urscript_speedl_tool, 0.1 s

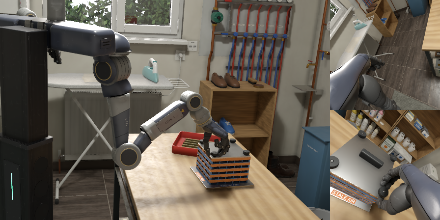R 225 606 1553, -1 100 0, 98 1 22, 28, tips 15 26 124, 24 68 125, 6 68 125, -10 41 62, -22 39 56. L -502 383 1975, 0 100 0, -54 0 -84, 96, tips 15 12 123, 21 -106 124, 4 -106 125, -13 -107 122, -28 -104 102. Base. Camera 746, 2 28 96, 100 -6 0

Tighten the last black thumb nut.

speedl(in_tool([0.002, 0.008, 0.002, -0.01, 0.00, -2.02]), a=5) # right
rq_move(181) # right
set_thumb([0.000, 0.000, 0.000]) # right
set_index([0.000, 0.000, 0.000]) # right
set_middle([0.000, 0.000, 0.000]) # right
set_ring([0.000, 0.000, 0.000]) # right
set_little([0.000, 0.000, 0.000]) # right
speedl(in_tool([0.000, 0.000, 0.000, 0.00, 0.00, 0.00]), a=5) # left
rq_move(0) # left
set_thumb([0.000, 0.000, 0.000]) # left
set_index([0.000, 0.000, 0.000]) # left
set_middle([0.000, 0.000, 0.000]) # left
set_ring([0.000, 0.000, 0.000]) # left
set_little([0.000, 0.000, 0.000]) # left
set_base([0.000, 0.000, 0.00])
